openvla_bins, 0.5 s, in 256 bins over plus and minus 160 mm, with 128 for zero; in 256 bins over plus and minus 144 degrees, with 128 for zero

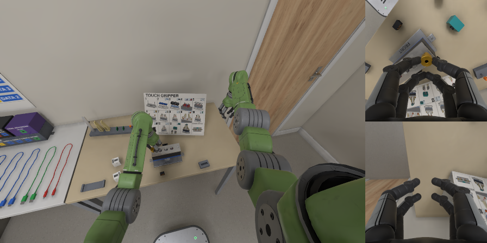R 280 -43 876, 0 67 74, -98 16 -14, 22, tips 18 -19 146, 18 19 147, -18 19 146, -18 -19 146. L -163 144 794, 5 58 81, -88 -37 31, 17, tips 18 17 146, 18 -16 145, -18 -4 146, -18 5 146. Base. Camera 819, 0 -67 -74

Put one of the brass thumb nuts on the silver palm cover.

128 128 128 128 128 128 44 128 128 128 128 128 128 128 128 128 128 128 128 134 137 119 128 165 168 4 128 128 128 128 128 128 128 128 128 128 128 128 128 128 128
